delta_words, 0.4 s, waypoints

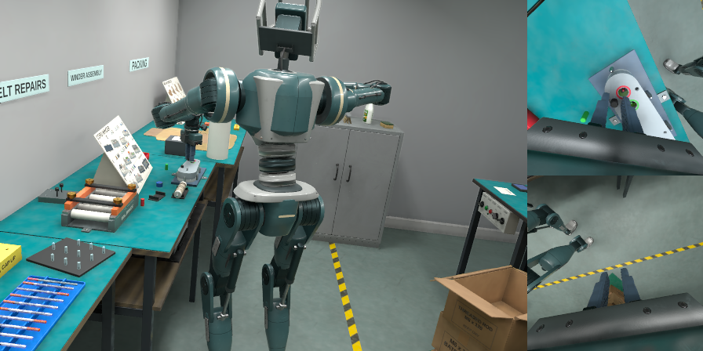R 220 399 1980, 0 100 0, 9 0 100, 22. L -271 579 1991, 0 100 0, 68 0 -73, 22. Base. Camera 644, 4 30 95, 99 -12 0

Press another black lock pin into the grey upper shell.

R right 0 L left 8 up 32 near 18 tipaway 0 open 5 B500500500
